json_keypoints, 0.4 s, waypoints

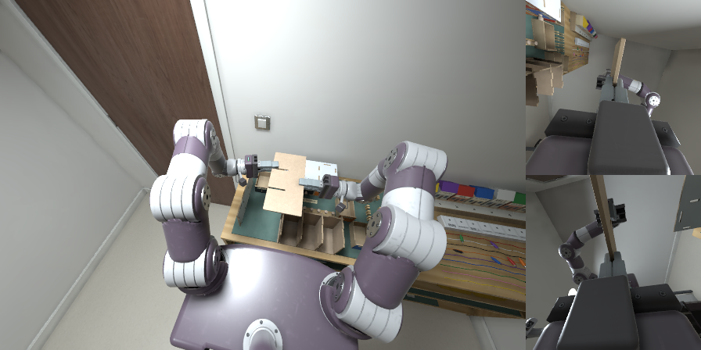R 405 -55 410, -1 100 0, 0 0 -100, 5. L 469 56 410, 26 -97 0, 0 0 100, 6. Base. Camera 16 15 965, 58 12 -81, 20 -98 0
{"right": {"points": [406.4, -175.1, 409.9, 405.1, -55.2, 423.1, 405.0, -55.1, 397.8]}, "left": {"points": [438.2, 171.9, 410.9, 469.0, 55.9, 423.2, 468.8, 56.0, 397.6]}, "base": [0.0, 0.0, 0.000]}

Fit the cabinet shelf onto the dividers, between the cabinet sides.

{"right": {"points": [406.3, -175.2, 409.9, 405.0, -55.3, 420.9, 405.0, -55.2, 400.8]}, "left": {"points": [438.6, 171.7, 411.1, 469.4, 55.6, 432.3, 469.0, 55.8, 388.7]}, "base": [0.0, -0.1, 0.000]}
